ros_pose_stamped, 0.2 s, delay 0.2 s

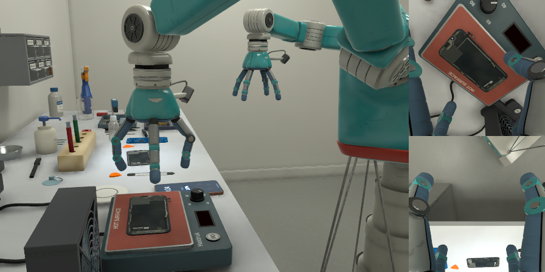R 418 9 175, 0 0 -100, 0 100 0, 126, tips 0 -73 123, 72 0 123, 0 72 123, -72 0 123. L 309 573 129, 1 1 -100, -71 -70 -1, 88, tips 0 51 123, 92 0 112, 0 -51 123, -90 0 114. Camera -94 992 319, 56 -79 -24, -81 -58 0
right_pose: {position: {x: 0.4184, y: 0.0090, z: 0.1751}, orientation: {x: 0.001, y: -1.000, z: 0.000, w: 0.001}}
right_gripper: {position: 0.1261}
right_thumb: {thumb_x: 0.0000, thumb_y: -0.0725, thumb_z: 0.1232}
right_index: {index_x: 0.0724, index_y: 0.0000, index_z: 0.1233}
right_middle: {middle_x: 0.0000, middle_y: 0.0724, middle_z: 0.1233}
right_ring: {ring_x: -0.0724, ring_y: 0.0000, ring_z: 0.1233}
left_pose: {position: {x: 0.3089, y: 0.5728, z: 0.1288}, orientation: {x: -0.922, y: 0.386, z: -0.003, w: 0.005}}
left_gripper: {position: 0.0882}
left_thumb: {thumb_x: 0.0000, thumb_y: 0.0507, thumb_z: 0.1230}
left_index: {index_x: 0.0922, index_y: 0.0000, index_z: 0.1121}
left_middle: {middle_x: 0.0000, middle_y: -0.0509, middle_z: 0.1231}
left_ring: {ring_x: -0.0903, ring_y: 0.0000, ring_z: 0.1136}

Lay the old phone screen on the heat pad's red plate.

right_pose: {position: {x: 0.4186, y: 0.0089, z: 0.1750}, orientation: {x: 0.001, y: -1.000, z: 0.000, w: 0.000}}
left_pose: {position: {x: 0.2945, y: 0.5462, z: 0.1603}, orientation: {x: -0.922, y: 0.386, z: -0.003, w: 0.004}}
left_gripper: {position: 0.0896}
left_thumb: {thumb_x: 0.0000, thumb_y: 0.0508, thumb_z: 0.1227}
left_index: {index_x: 0.0958, index_y: 0.0000, index_z: 0.1093}
left_middle: {middle_x: 0.0000, middle_y: -0.0517, middle_z: 0.1230}
left_ring: {ring_x: -0.0957, ring_y: 0.0000, ring_z: 0.1092}
